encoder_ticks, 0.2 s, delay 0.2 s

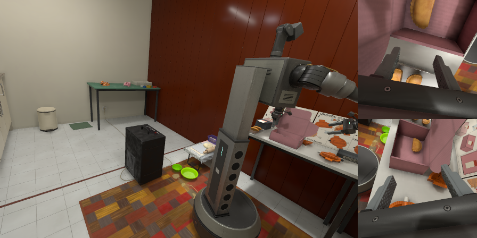R joints 71 34 -79 66 -69 41 -18, 555 -161 219, -24 80 -55, 69 54 48, 80. L joints 88 17 -121 118 -69 -25 125, 426 166 119, 16 8 -98, -89 -41 -18, 59. Torso joints 852. Base. Camera -814 -879 514, 29 90 -31, 96 -26 12
2859,2436,1144,2802,1267,2514,1842,80,3046,2237,672,3388,1266,1768,3466,59,852,0,0,2048

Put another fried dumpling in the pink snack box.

2860,2436,1145,2804,1266,2513,1845,80,3036,2453,633,3483,1338,1760,3296,59,851,0,0,2048
